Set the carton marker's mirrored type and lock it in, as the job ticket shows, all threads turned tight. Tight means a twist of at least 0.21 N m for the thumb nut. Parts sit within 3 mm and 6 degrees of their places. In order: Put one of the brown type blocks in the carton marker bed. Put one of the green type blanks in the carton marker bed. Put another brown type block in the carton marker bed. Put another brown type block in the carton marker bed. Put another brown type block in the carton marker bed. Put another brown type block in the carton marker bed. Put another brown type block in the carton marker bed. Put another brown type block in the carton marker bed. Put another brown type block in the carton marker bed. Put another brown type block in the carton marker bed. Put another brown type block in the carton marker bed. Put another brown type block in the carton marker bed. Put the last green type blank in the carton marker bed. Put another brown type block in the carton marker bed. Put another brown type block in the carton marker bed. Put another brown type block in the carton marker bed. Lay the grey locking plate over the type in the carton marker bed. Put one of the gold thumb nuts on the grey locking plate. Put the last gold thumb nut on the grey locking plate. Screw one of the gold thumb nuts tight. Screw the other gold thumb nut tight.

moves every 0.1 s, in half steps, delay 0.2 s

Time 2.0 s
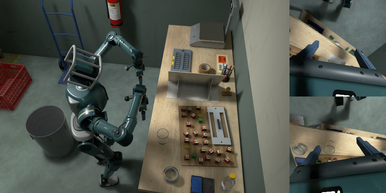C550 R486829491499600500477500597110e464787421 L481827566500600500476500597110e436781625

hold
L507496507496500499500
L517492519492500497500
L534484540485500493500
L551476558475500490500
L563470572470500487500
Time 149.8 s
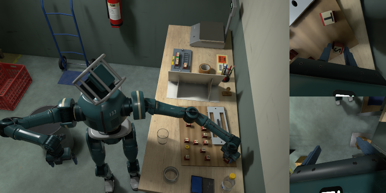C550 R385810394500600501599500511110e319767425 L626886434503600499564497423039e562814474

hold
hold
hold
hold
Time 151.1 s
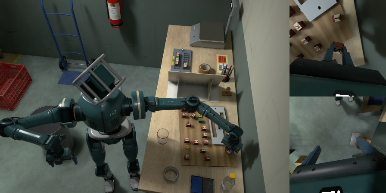C550 R385810394500600501599500511110e319767425 L622858436503600499573497432025e564801485

L460394518498460501500e492466540
L460392518498458501500e491472534
L460394518499460503500
L461398517498462501500
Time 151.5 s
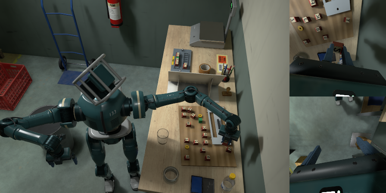C550 R385810394500600501599500511110e319767425 L613836440503600499590497456025e563791496

L464408518498464501500e494470513
L471428514501472502500e490466511
L479450508501482502500e492466505
L489476502498490501500e497480502
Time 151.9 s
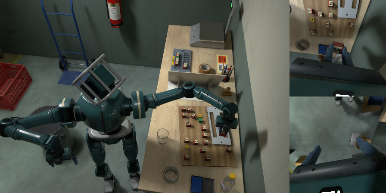C550 R385810394500600501599500511110e319767425 L606817443503600499598497479025e561786500

L498492501
hold
hold
B499500501
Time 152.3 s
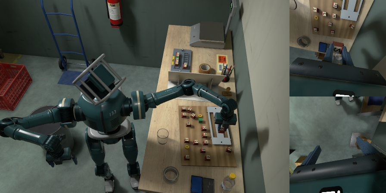C550 R385810394500600501599500511110e319767425 L603811444503600499599497488025e560781502

B494502509
L500500500 B486506523
L502500503500500500500 B476510539
B467514553
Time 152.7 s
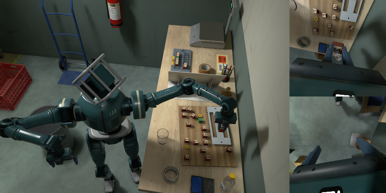C550 R387810394500600501599500512110e319767425 L604810448503600499599497489025e560782503

B459516564
B456517571
B454517574
B456516571
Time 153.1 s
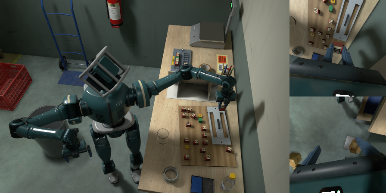C550 R407810404500600501596500528110e333767423 L612811492503600499600497505025e560782535

B460515564
B467512553
B476509539
B486506524
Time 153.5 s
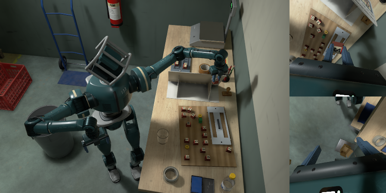C550 R426810419499600501589500545110e352767425 L613811542503600499597497523025e552782580

B494503511
B495505512
B490512526
B482520543
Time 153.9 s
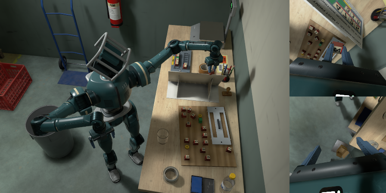C550 R434810427499600500585500552110e360767426 L610811565503600500595497531025e546782597

B476526557
B471530567
B469532572
B468533573
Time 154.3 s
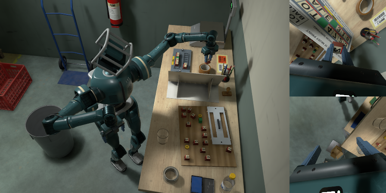C550 R451810439499600501578500563110e374767428 L607811599503600501590497544025e541782619

B470531569
B472528563
B478522551
B484516538
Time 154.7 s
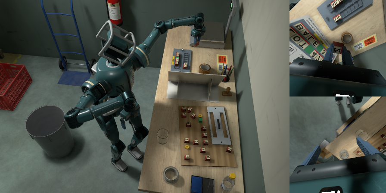C550 R473810463499600500563500578110e401767436 L593811652503600501579497561025e524782658

B491509522
hold
hold
hold
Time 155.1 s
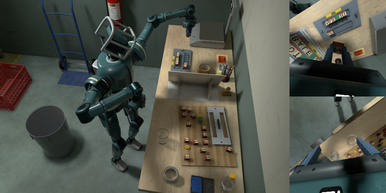C550 R481810476499600500555500583110e415767443 L582811675503600501573497569025e510782677

hold
hold
hold
hold
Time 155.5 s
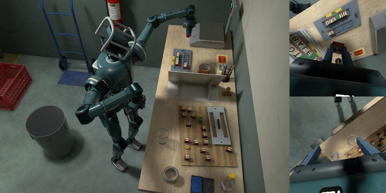C550 R481810474499600500556500583110e414767443 L582811674503600501573497568025e511782677

hold
hold
L501506503500494500500
L501514504500486500500e496490501
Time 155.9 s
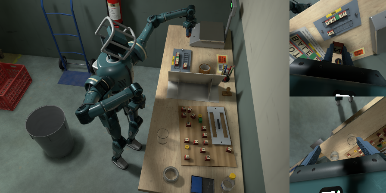C550 R481810475499600500556500583110e414767443 L582811674503600501573497568025e511782677

L501522509500478500500e489484501
L501528511498470499500e491486501
L502534513498464499500
L502538513498462499500
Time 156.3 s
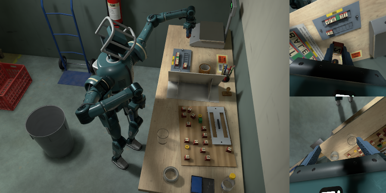C550 R481810475499600500556500583110e414767443 L583814675502600502564497576025e509780677

L502538513500460500500
L502538513500460500500
L504538514498462499500
L504538514498462499500
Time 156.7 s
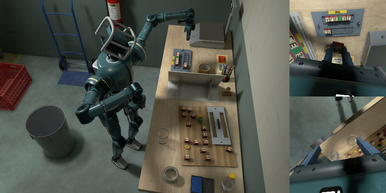C550 R481810475499600500556500583110e414767443 L583822678502600501540498591025e508780678

L504538514499462502500
L502538513499462502500
L502540513500460500500
L501538515498460499500
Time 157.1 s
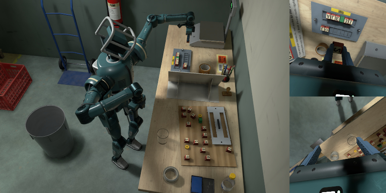C550 R481810475499600500556500583110e414767443 L584830681501600501514499599025e508781678

L501536515498462499500
L504538514500462500500
L504538514500460500500
L502538513500460500500
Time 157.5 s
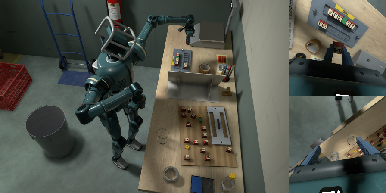C550 R481810475499600500556500583110e414767443 L584837684501600500489500599025e509782678

L501538515500462500500
L502538513500462500500
L504538514498460499500
L504536514498462499500
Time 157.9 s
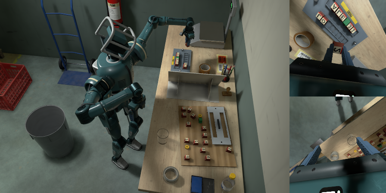C550 R481810475499600500556500583110e414767443 L585845687501600501461500592025e510783678

L502536513500462500500
L502538513499460502500
L502536513499462502500
L504536514500462500500
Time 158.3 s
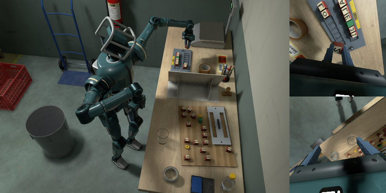C550 R481810475499600500556500583110e414767443 L585854690501600500434500575025e512785678

L502538513500462500500
L501538515500460500500
L502536513500460500500
L504536514500462500500
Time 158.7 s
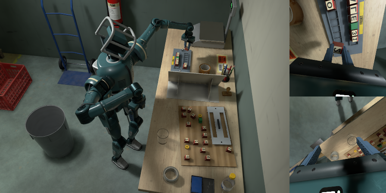C550 R481810475499600500556500583110e414767443 L586861692500600500418500557025e514788677

L502536513500464500500
L502532513500466500500
L501524509500474500500
L502518507500482500500
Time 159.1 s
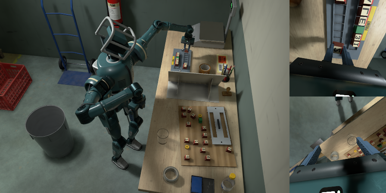C550 R481810475499600500556500583110e414767443 L586869695500600500405500531025e517792676

L501512503
L499506502500496500500
L500504500
hold
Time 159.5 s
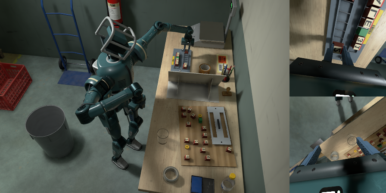C550 R481810475499600500556500583110e414767443 L587873697500600500401500517025e519794675

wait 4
L501500498
hold
hold
hold
L499514497499500502500
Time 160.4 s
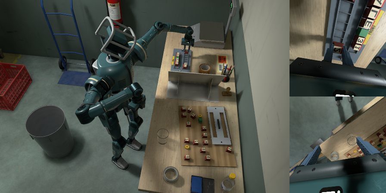C550 R481810475499600500556500583110e414767443 L587873697500600500401500517025e519794675

L499530496501500504500
L501542496
L500544500
L499536502
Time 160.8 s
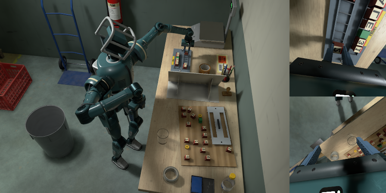C550 R481810475499600500556500583110e414767443 L587877696498600500401498517025e520796674

L500526500
hold
hold
L500500500
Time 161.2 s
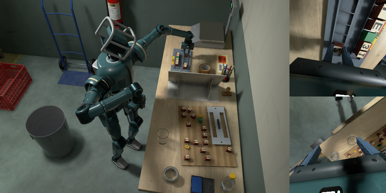C550 R481810475499600500556500583110e414767443 L587884696498600500401498517025e523800673

hold
L500500500500500500511
hold
hold
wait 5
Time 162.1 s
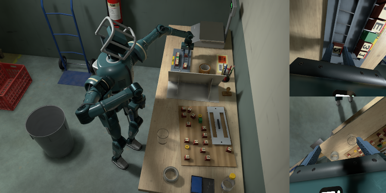C550 R481810475499600500556500583110e414767443 L587884696498600500401498517030e523800672

L500498500
L500484500
L500464500
L496436499500502500500
L489414496500508500500
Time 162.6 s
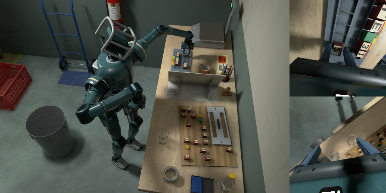C550 R481810475499600500556500583110e414767443 L587882696498600500401498517036e522799673

L470406488500518500500
L450408480498526499500
L437410473497534501500
L431416472497536501500
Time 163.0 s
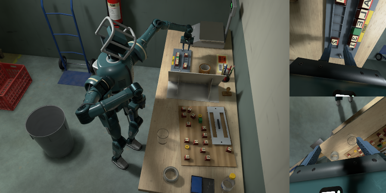C550 R481810475499600500556500583110e414767443 L584867695499600501403498523036e516790676

L429418471499538502500
L429418471499540502500
L429418471497540501500
L431418472498538499500
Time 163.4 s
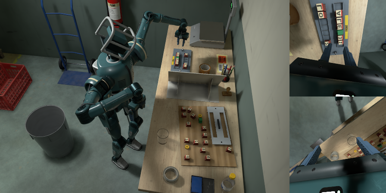C550 R481810475499600500556500583110e415767443 L568847689498600501413498549036e500774679

L429416471498538499500
L431418472497538501500
L435422473497538501500e429496498
L439428474499534502500e436524509
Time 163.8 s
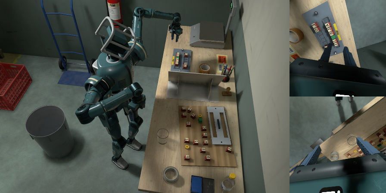C550 R481810475499600500556500583110e415767443 L554830683499600501430499571036e483764678

L453444483499526502500e455536515
L468462488497518501500e474524509
L485482493497510501500
hold
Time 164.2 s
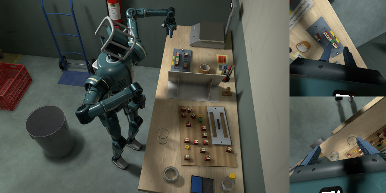C550 R481810475499600500556500583110e414767443 L542816678499600500447499585036e469767679

L500498500
hold
B500499499
B503496493
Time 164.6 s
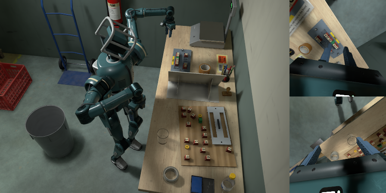C550 R481810475499600500556500583110e414767443 L541815677498600500450499586036e468768679

B508490481
B513483467
B517475454
B521470445
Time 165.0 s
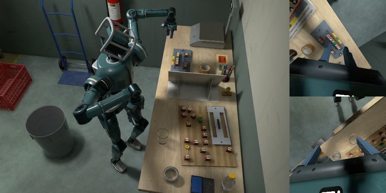C550 R478810471499600500558500581110e412767442 L545815671498600499452500588036e470768676

B523466438
B524464434
L500500498 B524464435
B523466437
